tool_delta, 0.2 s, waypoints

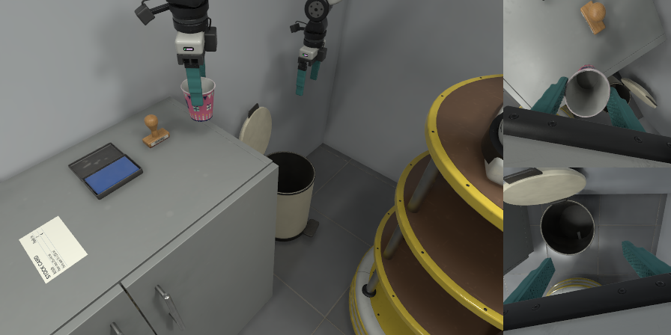R 180 616 1013, -4 100 0, 52 2 86, 110. L -125 386 621, -5 100 8, 0 -8 100, 62. Camera 1328, -2 71 70, 100 2 0

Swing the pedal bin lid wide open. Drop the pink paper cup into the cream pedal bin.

R492511494498496500500 L479545518497501499499
